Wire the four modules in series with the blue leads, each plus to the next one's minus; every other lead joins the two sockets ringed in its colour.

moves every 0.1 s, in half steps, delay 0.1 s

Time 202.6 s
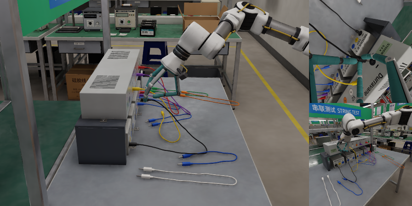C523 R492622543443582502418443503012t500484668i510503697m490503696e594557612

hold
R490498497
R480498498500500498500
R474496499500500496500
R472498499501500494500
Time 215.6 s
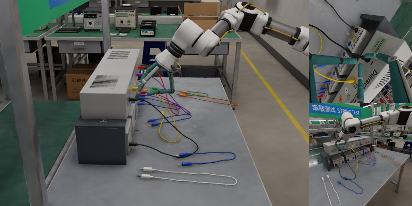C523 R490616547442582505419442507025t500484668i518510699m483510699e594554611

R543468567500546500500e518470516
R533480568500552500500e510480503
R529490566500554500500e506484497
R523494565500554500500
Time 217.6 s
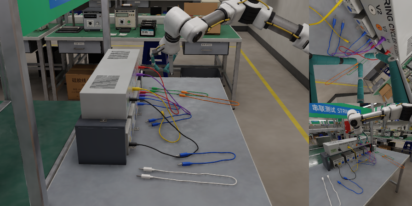C523 R509612602485582555480443580025t500484668i518510699m483510699e597549613

R504498500
hold
hold
hold
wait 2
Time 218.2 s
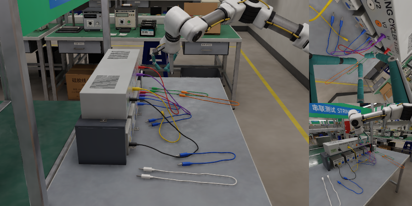C523 R509612602486582555480443580025t500484668i518510699m483510699e597549613

R502496496
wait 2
R504518500
R504542504
R503578510
R502604514500502500500e486548517
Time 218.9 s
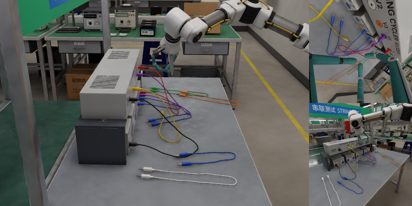C523 R509616603485582555480443579025t500484668i518510699m483510699e597552614

R502622516
R504630517
R504634517
R502634516500500500500e483568510
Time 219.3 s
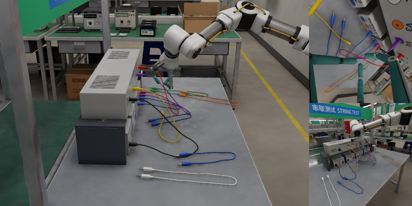C523 R509637606486582556481443580025t500484668i518510699m483510699e594561617

R502634516e482566502
R503632512
R503618508
R504600504500500500500
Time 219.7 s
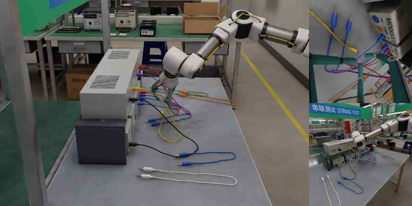C523 R509658608487582556481443580025t500484668i518510699m483510699e592570618

R504574502
R504552500
R502530498
hold
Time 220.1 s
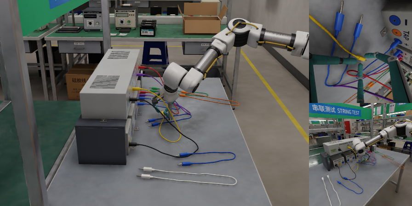C523 R510668609487582556481443580025t500484668i518510699m483510699e591576618

R502504498
hold
hold
hold
hold
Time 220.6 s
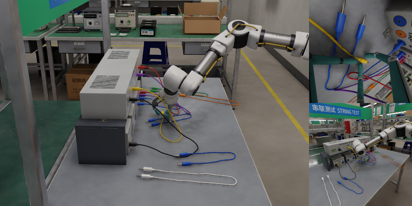C523 R510669609487582556481443580025t500484668i518510699m483510699e591577618

Ri488493496m512493496
R502496498
Ri488493496m512493496
Ri488494495m512494495
hold
